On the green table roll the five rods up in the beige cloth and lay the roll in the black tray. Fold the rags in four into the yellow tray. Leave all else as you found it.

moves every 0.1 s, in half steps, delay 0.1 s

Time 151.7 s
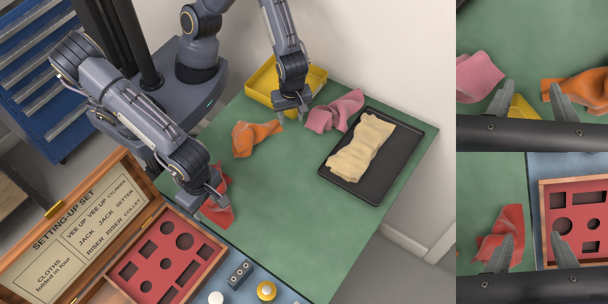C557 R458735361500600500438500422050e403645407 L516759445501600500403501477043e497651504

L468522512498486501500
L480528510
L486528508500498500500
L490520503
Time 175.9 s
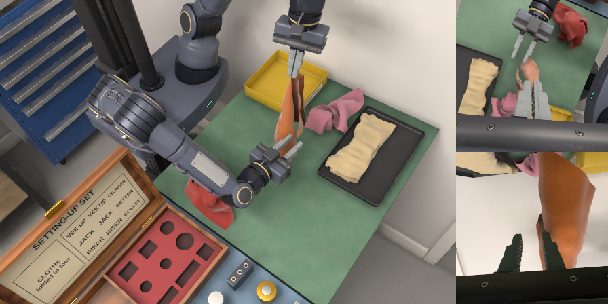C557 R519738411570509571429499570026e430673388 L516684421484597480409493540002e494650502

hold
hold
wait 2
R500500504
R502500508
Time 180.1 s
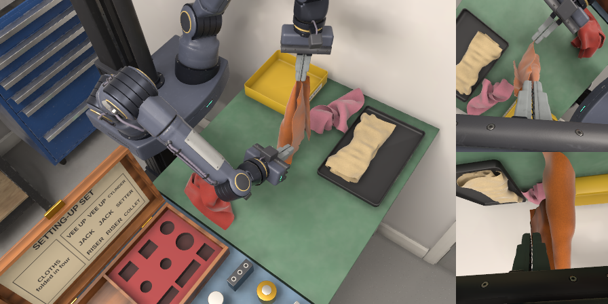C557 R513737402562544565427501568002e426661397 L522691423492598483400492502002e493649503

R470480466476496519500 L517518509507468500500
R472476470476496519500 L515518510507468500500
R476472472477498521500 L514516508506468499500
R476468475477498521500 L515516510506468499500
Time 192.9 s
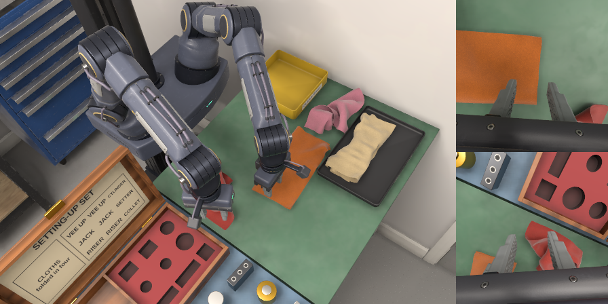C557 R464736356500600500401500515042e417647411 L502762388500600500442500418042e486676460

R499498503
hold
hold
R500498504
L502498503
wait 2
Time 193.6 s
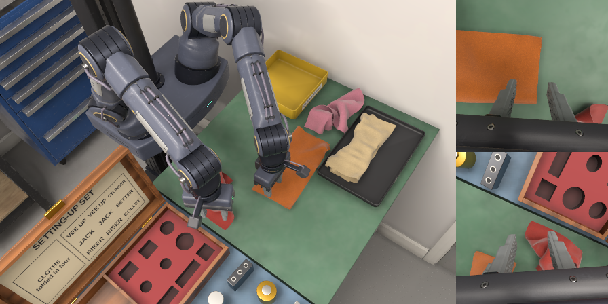C557 R464735356500600500401500515042e417647412 L502762388500600500442500418042e486676460

hold
L499506503
L500514504502498499500
L499524505503496498500
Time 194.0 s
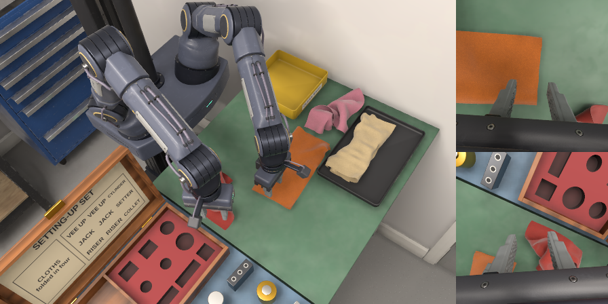C557 R464735356500600500401500515042e417647412 L502763388500600500442500418042e486676460

L499528505502496496500
L499534505502496496500
L499532505502496496500
L499528505502496499500
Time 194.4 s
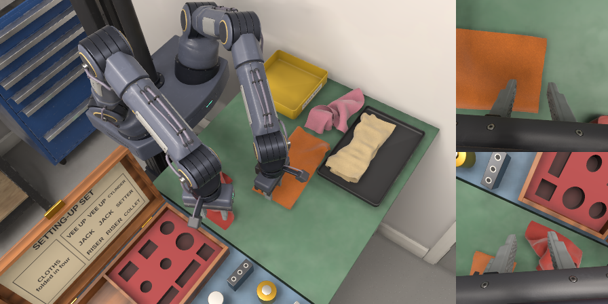C557 R464735356500600500401500515042e417647412 L502769389502600502445503416042e485679458

L499524505502498499500
L500518504
L499510503
L499508503
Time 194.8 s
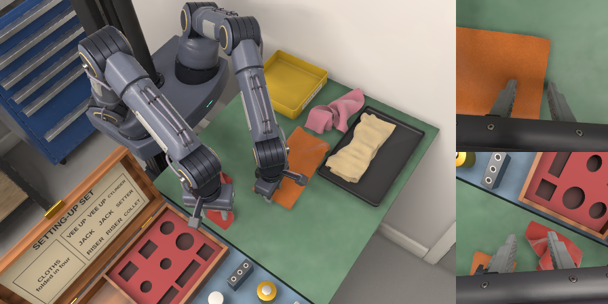C557 R464735356500600500401500515042e417647412 L502774389503600504446505416042e485681457

L499506503
L499506503
L501504502
L499502503
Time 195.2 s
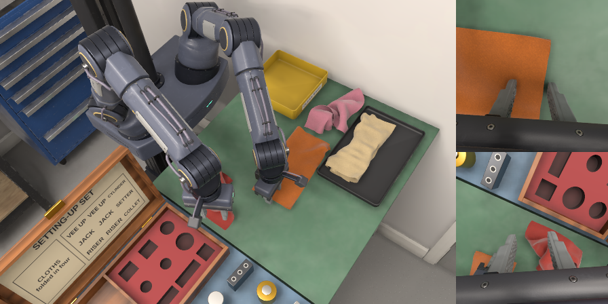C557 R464735356500600500401500515042e417647412 L502775389503600504446505416042e485682456

hold
L499500503500498500500
hold
hold
L501500502500500500496
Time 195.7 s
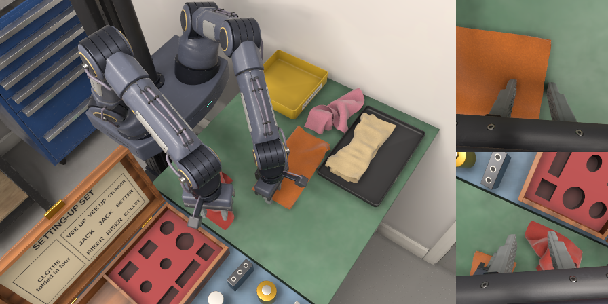C557 R464735356500600500401500515042e417647412 L502775389502600504447504416042e485682456

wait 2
L501500502499500498500
hold
L499500503
hold
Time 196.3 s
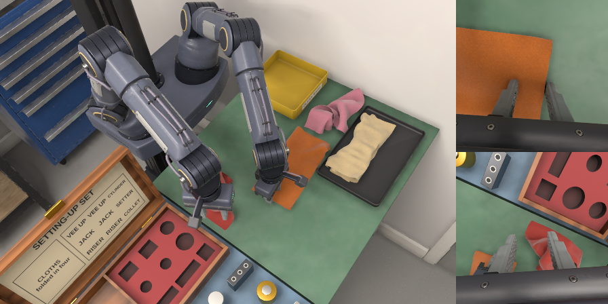C557 R464735356500600500401500515042e417647412 L502775389503600504447504416038e485682456

L499500503500500500494
hold
hold
hold
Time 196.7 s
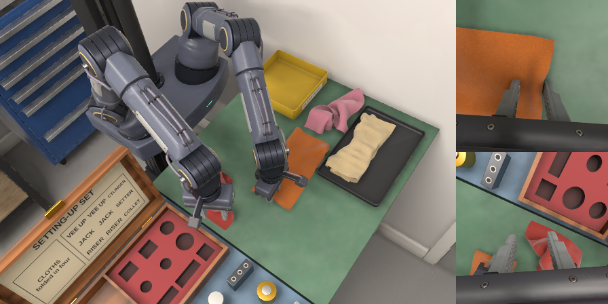C557 R464735356500600500401500515042e417647412 L502775389503600504447505416032e485682456

L499500503500500500495
hold
hold
hold
L498500501498500501496
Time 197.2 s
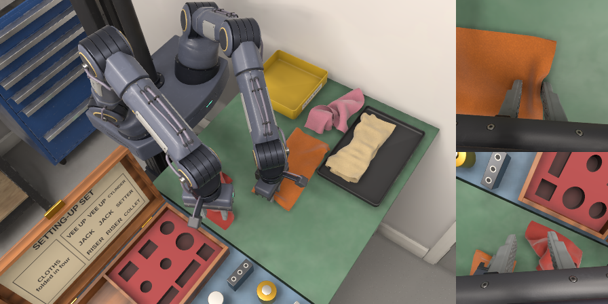C557 R464735356500600500401500515042e417647412 L502775389503600504447505416027e485682456

hold
hold
hold
L499500503500500500495
hold
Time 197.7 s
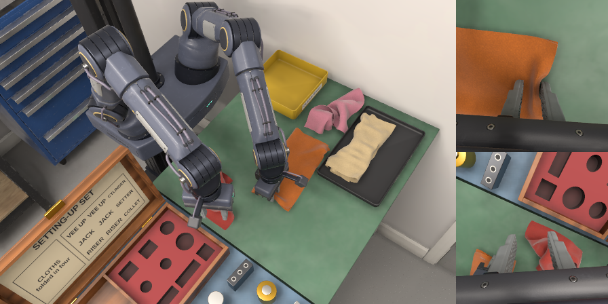C557 R464735356500600500401500515042e417647412 L502775389503600504447504416023e485682456

hold
hold
L499500503500500500495
hold
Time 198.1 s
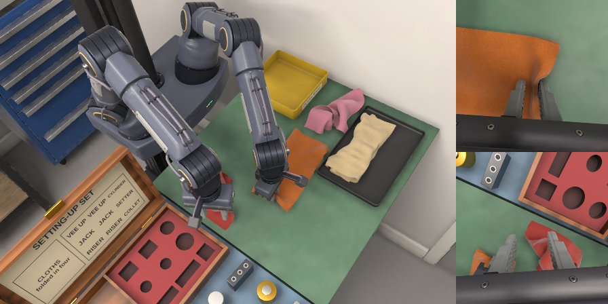C557 R464735356500600500401500515042e417647412 L502775389503600504447505416014e485682456

hold
hold
L498500501498500501495
hold
hold
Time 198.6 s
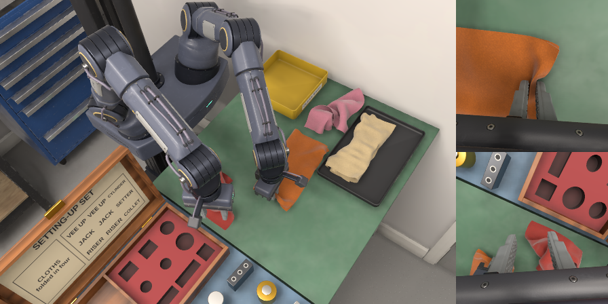C557 R464735356500600500401500515042e417647412 L502775389503600504447504416009e485682456

hold
L499500503500500500497
hold
hold
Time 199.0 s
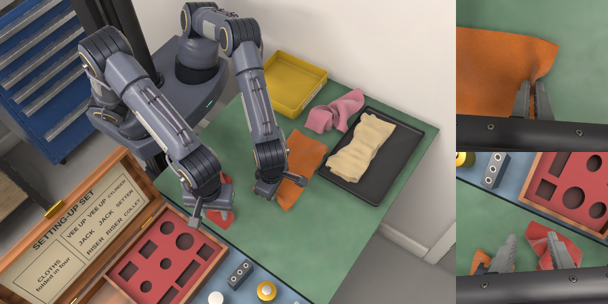C557 R464735356500600500401500515042e417647412 L502775389502600504447504416006e485682456

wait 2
L502502503499500498490
hold
L499502503500500500500
L499502503
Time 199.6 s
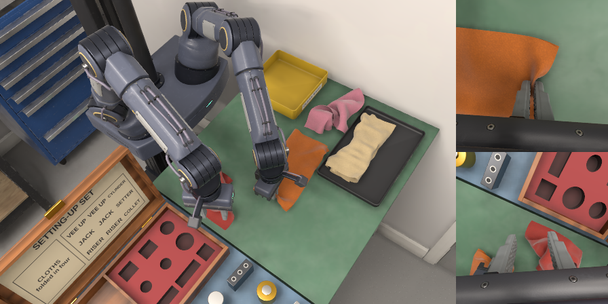C557 R464735356500600500401500515042e417647412 L502775389503600503447504416005e485682456

hold
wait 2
L501496506
L502490508
L506480510
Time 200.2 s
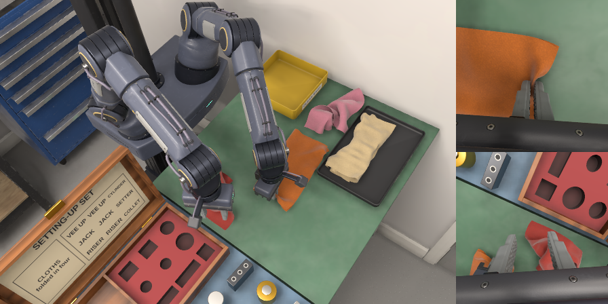C557 R464735356500600500401500515042e417647412 L502775389503600504447505416005e485682456

L508470514
L511460519
L512452523
L513448525500498500500
